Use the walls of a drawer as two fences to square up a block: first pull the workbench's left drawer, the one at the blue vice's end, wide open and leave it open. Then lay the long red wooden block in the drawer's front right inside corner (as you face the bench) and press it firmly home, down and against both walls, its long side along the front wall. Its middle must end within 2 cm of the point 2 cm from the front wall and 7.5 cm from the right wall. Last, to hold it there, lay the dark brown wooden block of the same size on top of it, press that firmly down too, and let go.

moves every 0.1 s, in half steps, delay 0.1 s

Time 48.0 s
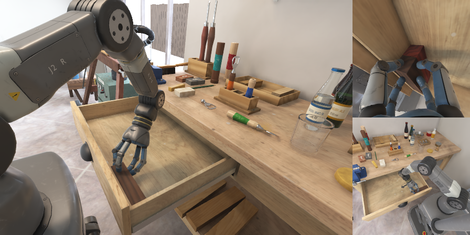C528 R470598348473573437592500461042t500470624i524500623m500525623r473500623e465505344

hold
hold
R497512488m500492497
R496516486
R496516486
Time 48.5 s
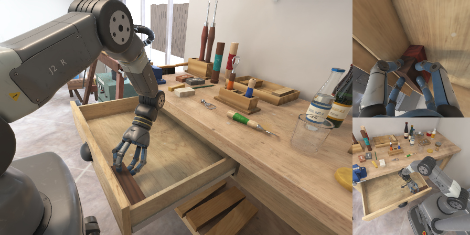C528 R470598348473573437592500461041t500471624i520500621m500525623r472500623e465505344

hold
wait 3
R500502494t500507498i500500501m500496499r509500499
R504488505t500495500i513500503m500509501r496500501
R510468518t500481500i528500503m500524502r481500501
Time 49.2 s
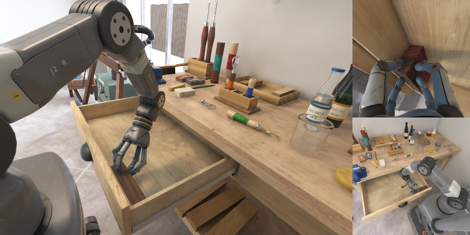C528 R470599349473572436592500461040t500471624i519500621m500524622r472500623e465506344

R513450531t500477499i532500501m500529501r474500500
R512438538t500482499
R511428541i512500499
R510422544
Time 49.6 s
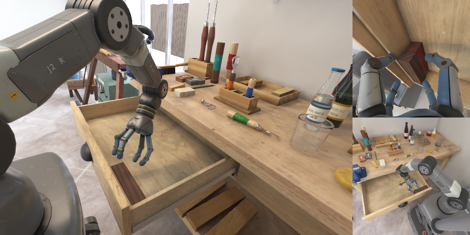C528 R473589355474573437592500461085t500450623i548500624m500548624r452500624e465504344

R507422543
R507428536
R506440530r499500500
R504460520
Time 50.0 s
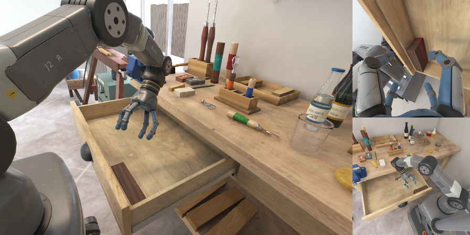C528 R475573364474573437592500461092t500447623i553500623m500553623r448500623e463503344

R501478508
hold
R499496498
hold
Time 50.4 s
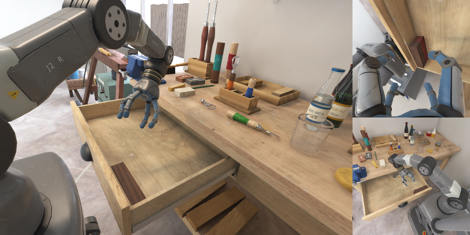C528 R475568367474573437592500461092t500447623i553500623m500553623r447500623e463504344

hold
hold
hold
hold
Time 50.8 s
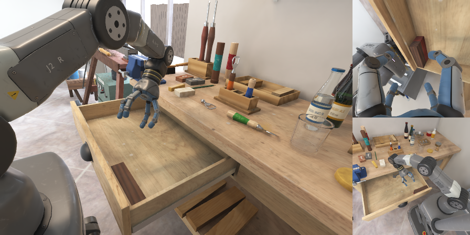C528 R475568367474573437592500461092t500447623i553500623m500553623r447500623e463504344

hold
hold
hold
hold
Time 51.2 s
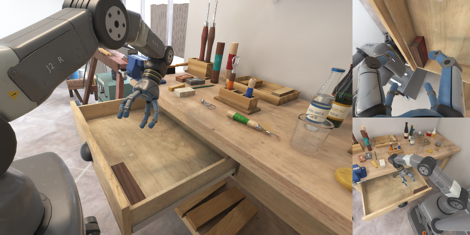C528 R475568367474573437592500461092t500447623i553500623m500553623r447500623e463504344

done
